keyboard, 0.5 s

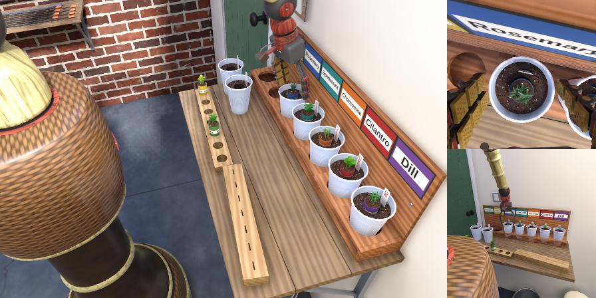R 182 580 849, 23 96 13, 49 0 -87, 93. Base. Camera 722, -4 70 71, 100 6 0

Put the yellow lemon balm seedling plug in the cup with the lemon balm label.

> a56 r43 w29 k1 e3 j2
